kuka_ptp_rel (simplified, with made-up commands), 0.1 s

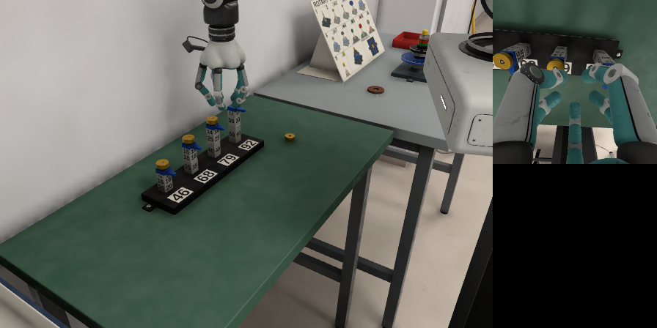R joints 21 44 96 -2 39 141, 577 -218 165, 0 0 -100, -94 -33 0, 42, tips 0 -29 146, 28 -10 146, 17 23 146, -17 24 146, -28 -8 146. Torso joints 870. Base. Camera 295 741 599, 20 -83 -53, -97 -22 -2

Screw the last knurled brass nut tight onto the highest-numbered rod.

PTP_REL {A1 1.67, A2 -0.95, A3 1.74, A4 0.17, A5 -0.93, A6 -11.19}
GRIP(42.0)
